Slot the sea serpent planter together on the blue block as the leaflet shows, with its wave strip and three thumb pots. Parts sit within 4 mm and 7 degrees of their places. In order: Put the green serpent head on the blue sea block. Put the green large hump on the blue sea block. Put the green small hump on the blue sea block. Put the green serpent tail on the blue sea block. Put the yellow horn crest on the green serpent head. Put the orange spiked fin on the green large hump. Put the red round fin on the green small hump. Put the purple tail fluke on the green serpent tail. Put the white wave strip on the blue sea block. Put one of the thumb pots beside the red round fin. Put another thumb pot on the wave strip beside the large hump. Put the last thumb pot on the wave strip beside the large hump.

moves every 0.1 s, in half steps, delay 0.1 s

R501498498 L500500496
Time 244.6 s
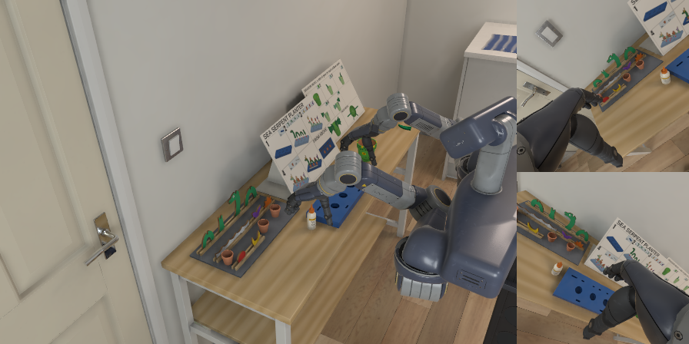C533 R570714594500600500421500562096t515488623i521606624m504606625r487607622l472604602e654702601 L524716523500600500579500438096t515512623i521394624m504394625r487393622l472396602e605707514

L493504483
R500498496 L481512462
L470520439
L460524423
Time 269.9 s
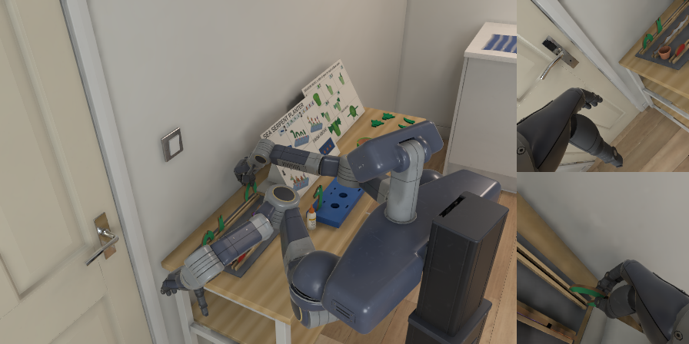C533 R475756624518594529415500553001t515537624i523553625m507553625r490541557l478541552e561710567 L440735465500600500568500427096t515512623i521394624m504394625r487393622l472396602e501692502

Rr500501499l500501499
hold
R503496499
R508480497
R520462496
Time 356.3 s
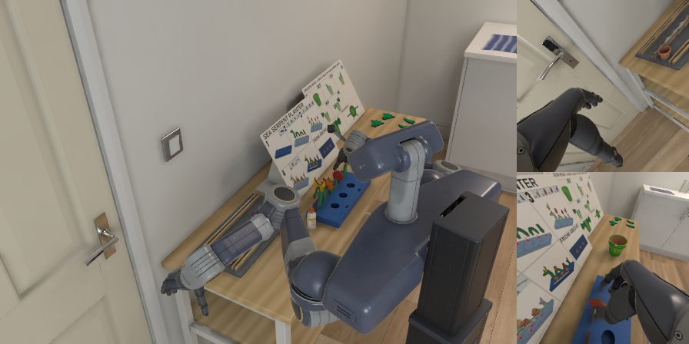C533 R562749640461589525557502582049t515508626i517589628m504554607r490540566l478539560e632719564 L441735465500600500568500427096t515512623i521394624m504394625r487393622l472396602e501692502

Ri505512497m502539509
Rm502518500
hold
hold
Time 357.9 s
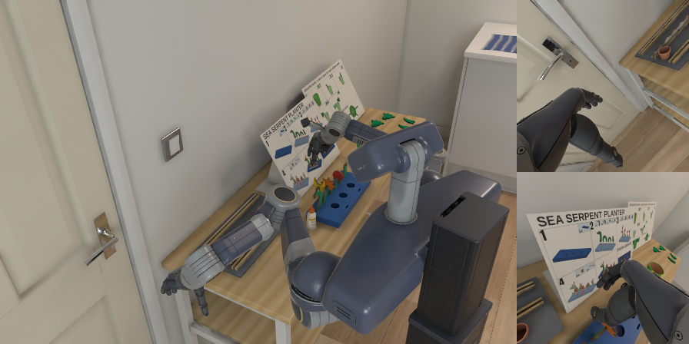C533 R531732625471596500499499600031t515522625i524567625m506569626r490540566l478539560e617704573 L441735465500600500568500427096t515512623i521394624m504394625r487393622l472396602e501692502

R438500468500464491500t501503499i499496499m500497499l501500499
R437496469503464490500t500503500i500499500m500498500l501500500
R439496470504466491500t500505499i500498500m500498499l500500499
R440498469504466491500t501509498i500496499m500497498r500500498l500501498
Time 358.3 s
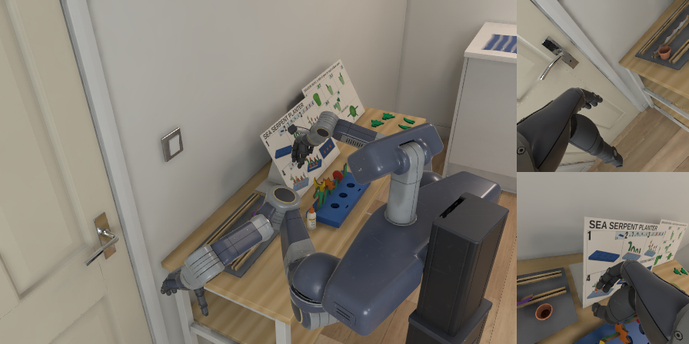C533 R518732619479598494472500596024t515527624i524565625m506566625r490540566l479539560e608703575 L440735465500600500568500427096t515512623i521394624m504394625r487393622l472396602e501693502

R439498466504466491500t500501500i500499500m500499500r500500501l500501500e457490506
R438498468506466492500i500502500m500501501r500500501l500500501e453488506
R438502468506466492500i500503501e449496504
R438506468504466491500e450500502
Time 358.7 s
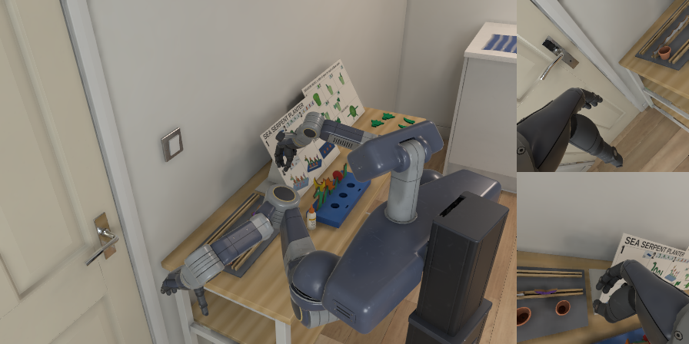C533 R504733612488599494448499586020t515529624i524564625m506565625r490540566l478539560e598701576 L441735465500600500568500427096t515512623i521394624m504394625r487393622l472396602e501692502

R438520468506464492500e446506501
R441538467506466492500e450518498
R446564469505470494500e460530496
R453584473506474496500e462540495
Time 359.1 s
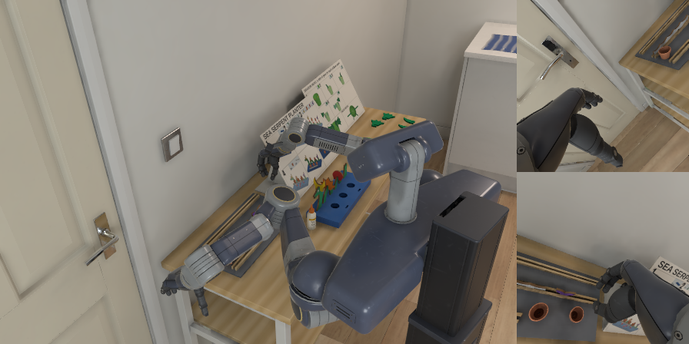C533 R491739605496600495428500569022t515529624i524565626m506566625r490540566l478539560e588704576 L440735465500600500568500427096t515512623i521394624m504394625r487393622l472396602e501692502

R459586478506476496500e470544492
R467578482505480498500e470538492
R477560484504486497500
R486536489503490499500
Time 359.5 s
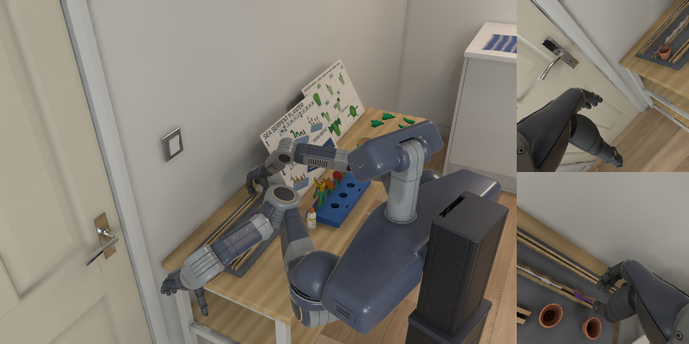C533 R483758601500600499417501556022t515529624i524565626m506566625r490540566l478539560e582712574 L440735465500600500568500427096t515512623i521394624m504394625r487393622l472396602e501692502

R494516495
R499504497
hold
hold
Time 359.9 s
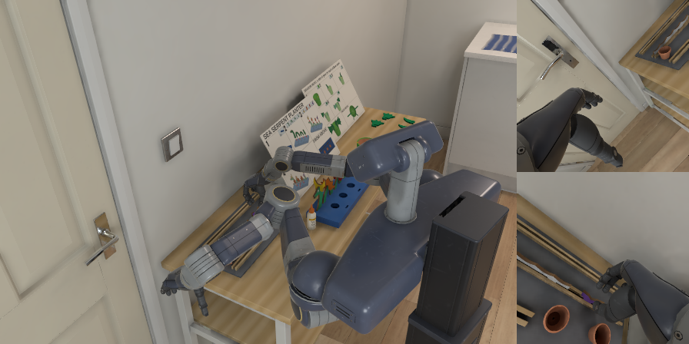C533 R481761600500600500415500553022t515529624i524565626m506566625r490540566l478539560e581714574 L440735465500600500568500427096t515512623i521394624m504394625r487393622l472396602e501692502

R501512498
R500526500
R500536500
R501536498
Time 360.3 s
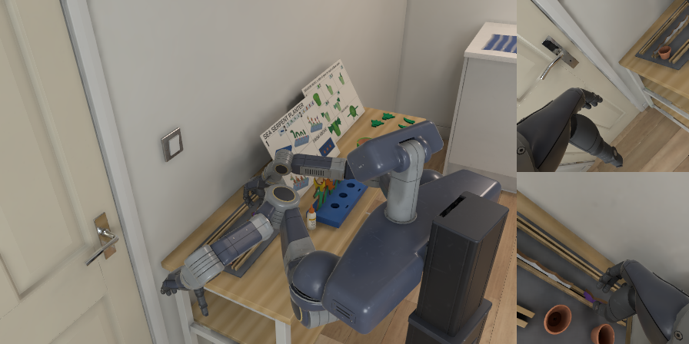C533 R481766600500600500415500553022t515529624i524565626m506566625r490540566l478539560e581717573 L440735465500600500568500427096t515512623i521394624m504394625r487393622l472396602e501692502

R501530498
R503520499
R501510498
R501502498
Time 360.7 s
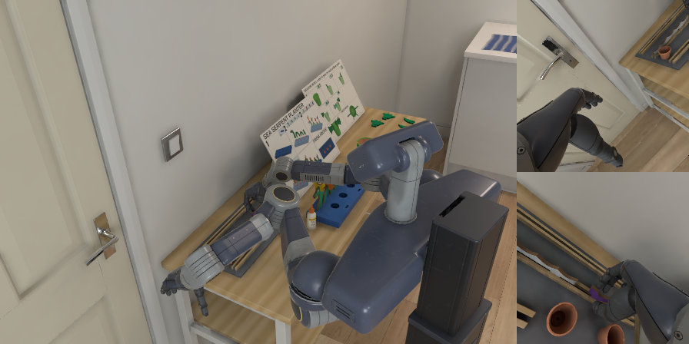C533 R481771600500600500415500553022t515529624i524565626m506566625r490540566l478539560e581719573 L440735465500600500568500427096t515512623i521394624m504394625r487393622l472396602e501692502

hold
Rt500504500i500495500m500496500
Rt500505500m500495500
Ri500494500m500495500
Rt500504500i500494500m500495500
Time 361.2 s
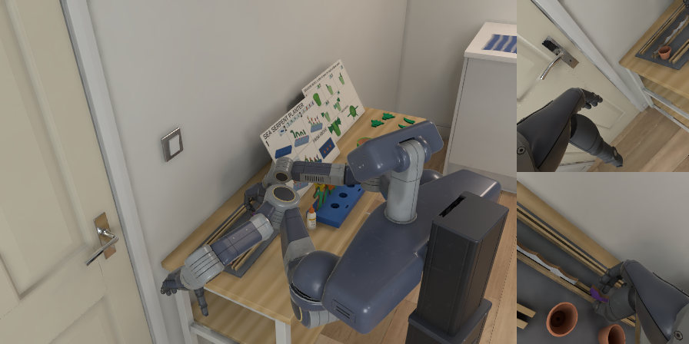C533 R481771600500600500415500553014t515532624i524561626m506562625r490540566l478539560e581720573 L440735465500600500568500427096t515512623i521394624m504394625r487393622l472396602e501692502

Rt500504500i500494500m500495500
Ri500494500m500495500
Rt500504500i500494500m500495500
Rt500504500i500499499m500495500
